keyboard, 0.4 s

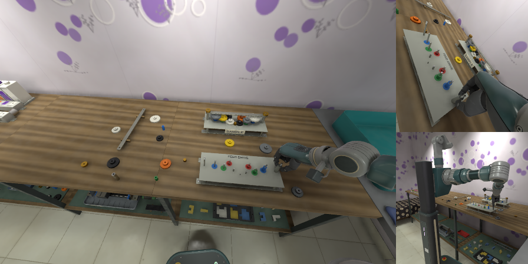R 310 504 279, -2 100 2, -49 -2 87, 3, tips 15 34 124, 16 59 126, 7 45 63, -10 42 56, -22 42 51. Base. Camera 592, 0 74 67, 100 0 0

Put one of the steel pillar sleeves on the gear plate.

> z9 thumb 0 -7 1 index -1 8 1 middle 0 -1 3 ring 1 -2 2 little 0 -1 1
